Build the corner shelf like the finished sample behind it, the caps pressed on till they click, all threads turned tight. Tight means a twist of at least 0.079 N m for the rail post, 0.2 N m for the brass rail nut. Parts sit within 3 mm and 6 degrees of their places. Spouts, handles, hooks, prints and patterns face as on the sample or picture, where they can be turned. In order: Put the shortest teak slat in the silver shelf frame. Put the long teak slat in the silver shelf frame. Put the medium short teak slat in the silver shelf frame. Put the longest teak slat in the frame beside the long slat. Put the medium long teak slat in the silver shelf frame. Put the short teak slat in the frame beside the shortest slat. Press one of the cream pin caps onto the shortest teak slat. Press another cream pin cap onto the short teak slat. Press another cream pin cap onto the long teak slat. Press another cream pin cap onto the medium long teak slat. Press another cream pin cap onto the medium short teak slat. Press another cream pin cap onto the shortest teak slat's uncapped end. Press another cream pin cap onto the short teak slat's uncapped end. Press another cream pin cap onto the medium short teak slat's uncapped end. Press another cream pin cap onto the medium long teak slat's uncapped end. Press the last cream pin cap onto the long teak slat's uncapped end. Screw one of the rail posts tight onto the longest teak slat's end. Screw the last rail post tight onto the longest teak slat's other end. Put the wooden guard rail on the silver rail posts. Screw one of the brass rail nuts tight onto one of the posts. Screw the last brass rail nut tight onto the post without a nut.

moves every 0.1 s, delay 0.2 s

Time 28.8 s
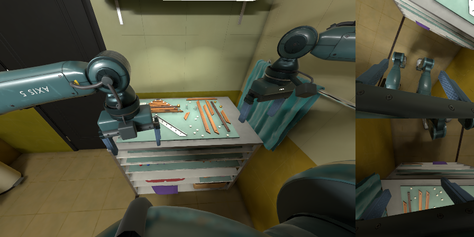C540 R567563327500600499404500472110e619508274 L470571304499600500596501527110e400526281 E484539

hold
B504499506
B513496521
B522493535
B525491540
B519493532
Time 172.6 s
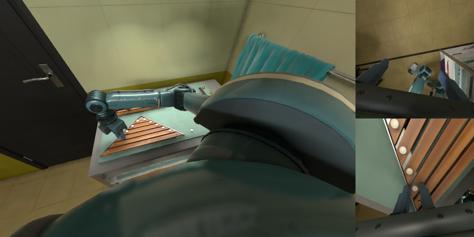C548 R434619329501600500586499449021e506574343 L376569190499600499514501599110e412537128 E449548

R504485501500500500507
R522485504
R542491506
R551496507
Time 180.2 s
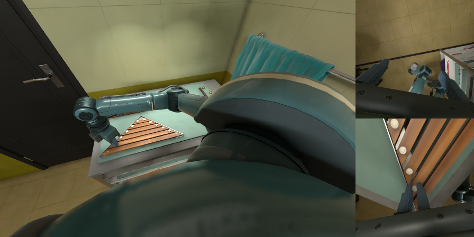C548 R428620320501600500587499450011e499575340 L376571188499600499513501599110e412539127 E449548

hold
hold
R500499500500500500510
R500500500
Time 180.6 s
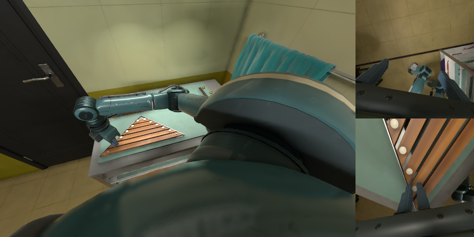C548 R429619321501600500586499449011e500573341 L376569190499600499514501599110e412537128 E449548

hold
hold
hold
R500492500
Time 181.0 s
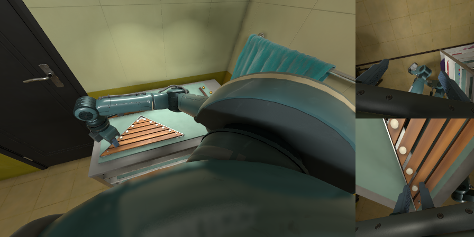C548 R429619321501600500586499449021e500573341 L376569190499600499514501599110e412537128 E449548

R502482502500500500505
R508471508500499500500
R517465516500498500500e514478517
R527472526500496500500e528474523
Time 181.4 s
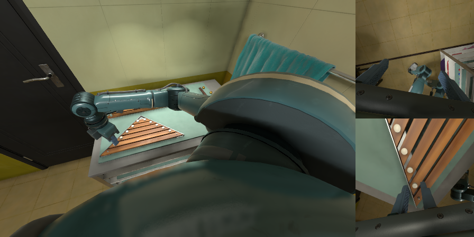C548 R431612322501600500586499450026e501570343 L376569190499600499514501599110e412537128 E449548

R535485534500495500500e539482521
R538495537500494500500
R539499538500493500500
R539500538500493499500
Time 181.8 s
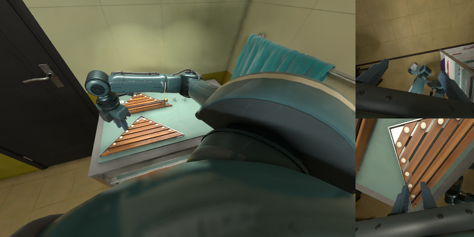C548 R445603336500600500590500456026e517562351 L376569190499600499514501599110e412537128 E449548

R540500538500492499500
R539500538500492500500
R539500538500491500500
R539500538500491500500
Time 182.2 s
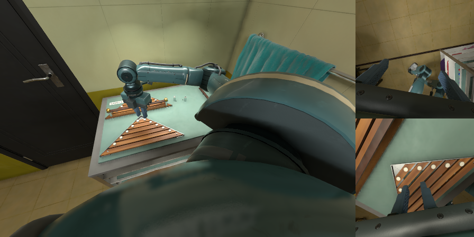C548 R463603352500600500594500467026e537558354 L376569190499600500514501599110e412537128 E449548

R539501538500491499500
R539500538500491499500
R540500538500492500500
R540500538501492500500
